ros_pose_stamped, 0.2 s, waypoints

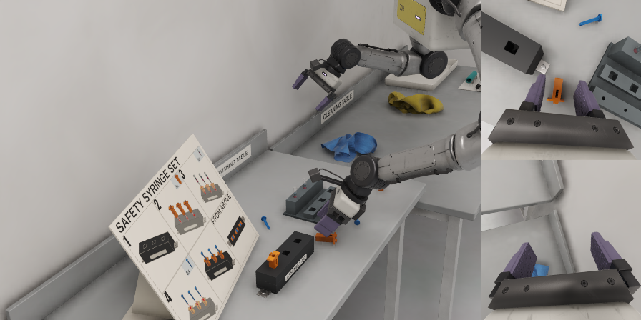R 314 -238 151, 67 0 -74, 58 -62 52, 94. L 393 350 49, 57 -19 -80, -32 -95 1, 50. Base. Camera 682 1614 837, -7 -90 -43, -99 10 -5
right_pose: {position: {x: 0.3145, y: -0.2377, z: 0.1510}, orientation: {x: 0.841, y: 0.407, z: 0.323, w: 0.153}}
right_gripper: {position: 0.0940}
left_pose: {position: {x: 0.3929, y: 0.3502, z: 0.0495}, orientation: {x: 0.937, y: -0.151, z: 0.311, w: 0.053}}
left_gripper: {position: 0.0503}
base: {forward: 0.0000, left: 0.0000, turn_left: 0.000}

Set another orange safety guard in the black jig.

right_pose: {position: {x: 0.3142, y: -0.2381, z: 0.1512}, orientation: {x: 0.841, y: 0.407, z: 0.323, w: 0.154}}
left_pose: {position: {x: 0.3857, y: 0.3533, z: 0.0503}, orientation: {x: 0.921, y: -0.146, z: 0.357, w: 0.058}}
